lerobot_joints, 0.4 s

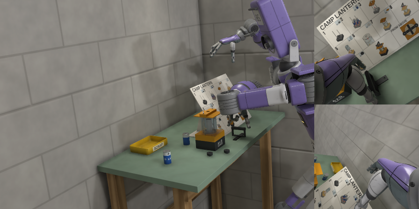R joints 112 117 -31 128 -72 73 -158, 321 -382 391, 34 0 -94, 94 0 34, 96, tips 15 -12 123, 21 106 124, 4 106 125, -13 107 122. L joints 111 -11 -96 118 44 -92 94, 287 -211 65, 0 -1 -100, -82 57 0, 65, tips 15 8 124, 15 -101 125, 6 -43 74, -10 -40 65. Torso joints 390. Base. Camera 593 1596 643, 5 -97 -23, -99 -3 -11
{"right_j1.pos": 112.1, "right_j2.pos": 117.2, "right_j3.pos": -30.9, "right_j4.pos": 128.0, "right_j5.pos": -71.7, "right_j6.pos": 73.3, "right_j7.pos": -157.8, "right_grip.pos": 100, "right_thumb_x.pos": 15.0, "right_thumb_y.pos": -12.1, "right_thumb_z.pos": 123.0, "right_index_x.pos": 21.1, "right_index_y.pos": 105.7, "right_index_z.pos": 124.2, "right_middle_x.pos": 4.0, "right_middle_y.pos": 106.3, "right_middle_z.pos": 125.3, "right_ring_x.pos": -12.5, "right_ring_y.pos": 106.7, "right_ring_z.pos": 121.6, "left_j1.pos": 111.3, "left_j2.pos": -11.4, "left_j3.pos": -96.2, "left_j4.pos": 117.6, "left_j5.pos": 43.7, "left_j6.pos": -92.1, "left_j7.pos": 93.8, "left_grip.pos": 67, "left_thumb_x.pos": 15.1, "left_thumb_y.pos": 7.7, "left_thumb_z.pos": 124.3, "left_index_x.pos": 14.6, "left_index_y.pos": -100.9, "left_index_z.pos": 125.2, "left_middle_x.pos": 6.0, "left_middle_y.pos": -43.2, "left_middle_z.pos": 73.7, "left_ring_x.pos": -9.9, "left_ring_y.pos": -40.3, "left_ring_z.pos": 65.4, "t1.pos": 389.5, "forward.pos": 0.0, "left.pos": 0.0, "turn_left.pos": 0.0}

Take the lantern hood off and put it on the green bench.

{"right_j1.pos": 111.9, "right_j2.pos": 117.0, "right_j3.pos": -30.0, "right_j4.pos": 127.6, "right_j5.pos": -71.6, "right_j6.pos": 73.8, "right_j7.pos": -157.7, "right_grip.pos": 100, "right_thumb_x.pos": 14.9, "right_thumb_y.pos": -12.0, "right_thumb_z.pos": 123.1, "right_index_x.pos": 21.1, "right_index_y.pos": 105.6, "right_index_z.pos": 124.3, "right_middle_x.pos": 3.9, "right_middle_y.pos": 106.3, "right_middle_z.pos": 125.3, "right_ring_x.pos": -12.6, "right_ring_y.pos": 106.7, "right_ring_z.pos": 121.6, "left_j1.pos": 123.7, "left_j2.pos": -9.2, "left_j3.pos": -86.3, "left_j4.pos": 118.8, "left_j5.pos": 57.9, "left_j6.pos": -92.2, "left_j7.pos": 92.2, "left_grip.pos": 53, "left_thumb_x.pos": 15.1, "left_thumb_y.pos": -3.3, "left_thumb_z.pos": 124.3, "left_index_x.pos": 14.6, "left_index_y.pos": -89.9, "left_index_z.pos": 125.1, "left_middle_x.pos": 6.0, "left_middle_y.pos": -43.2, "left_middle_z.pos": 73.8, "left_ring_x.pos": -9.9, "left_ring_y.pos": -40.3, "left_ring_z.pos": 65.5, "t1.pos": 386.8, "forward.pos": -0.1, "left.pos": 0.1, "turn_left.pos": 0.0}
